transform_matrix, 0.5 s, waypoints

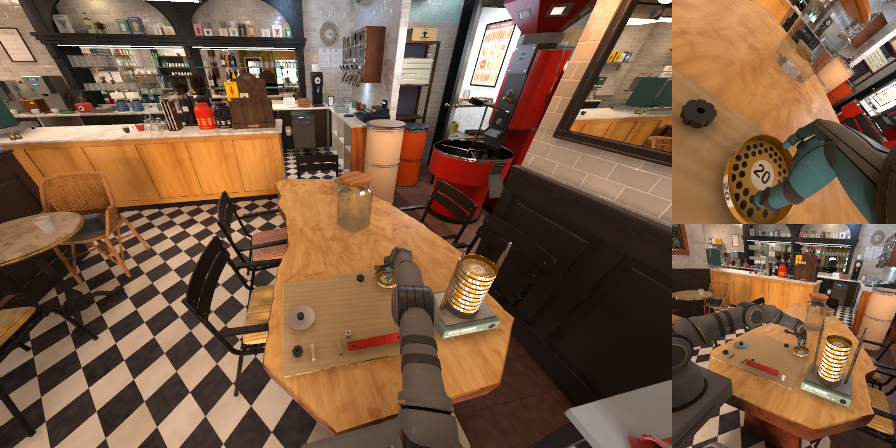R 678 -217 53, 0 0 -100, 97 -25 0, 44, tips 13 1 104, 13 78 106, 5 37 63. Base. Camera 27 141 788, 81 -17 -56, -20 -98 0
matrix: 0.251 0.968 0.002 0.678 0.968 -0.251 -0.002 -0.217 -0.001 0.003 -1.000 0.053; gripper: 0.044; thumb: 0.013 0.001 0.104; index: 0.013 0.078 0.106; middle: 0.005 0.037 0.063
base: 0.000 0.000 0.000

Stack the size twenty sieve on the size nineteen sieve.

matrix: 0.251 0.968 0.002 0.677 0.968 -0.251 -0.002 -0.218 -0.001 0.002 -1.000 0.030; index: 0.013 0.078 0.105
